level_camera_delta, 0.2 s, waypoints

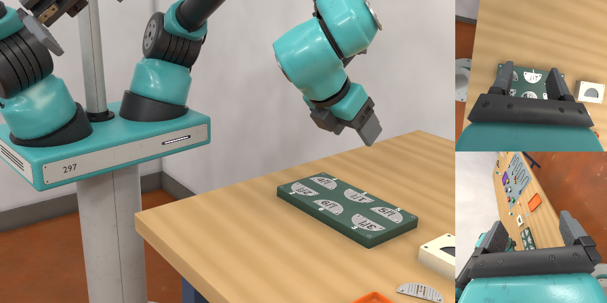R -186 82 670, 58 45 -68, -75 63 -23, 94. L 220 290 837, 55 74 38, 58 -1 -81, 60. Camera 428, 0 37 93, 100 -1 0

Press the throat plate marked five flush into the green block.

R500500500 L497501504500500500500
